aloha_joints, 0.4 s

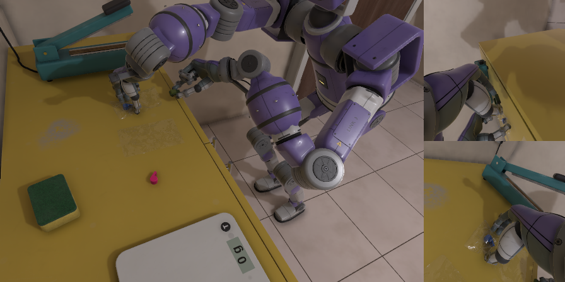R joints 140 -12 -102 26 -109 105 -74, 698 -48 14, 0 -1 -100, 27 -96 1, 47, tips 13 14 124, 23 76 125, 6 76 125, -10 40 65. L joints 95 29 -52 128 35 -68 -38, 562 -34 33, 87 -5 -48, 8 100 4, 13, tips 15 -27 125, 15 -67 126, 7 -45 65, -10 -42 57. Torso joints 185. Camera 781 569 488, -34 -61 -71, -90 43 7
[1.657, 0.503, -0.914, 2.236, 0.614, -1.186, -0.664, 0.14, 0.015, -0.027, 0.125, 0.015, -0.067, 0.126, 0.007, -0.045, 0.065, -0.010, -0.042, 0.057, 2.435, -0.205, -1.781, 0.454, -1.908, 1.829, -1.290, 0.49, 0.013, 0.014, 0.124, 0.023, 0.076, 0.125, 0.006, 0.076, 0.125, -0.010, 0.040, 0.065, 0.185]

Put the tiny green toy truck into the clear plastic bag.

[1.670, 0.501, -0.907, 2.247, 0.626, -1.204, -0.656, 0.00, 0.016, -0.037, 0.123, 0.016, -0.058, 0.124, 0.007, -0.045, 0.065, -0.010, -0.041, 0.058, 2.430, -0.209, -1.784, 0.444, -1.909, 1.825, -1.294, 0.47, 0.015, 0.016, 0.124, 0.024, 0.078, 0.126, 0.006, 0.076, 0.125, -0.010, 0.040, 0.065, 0.185]
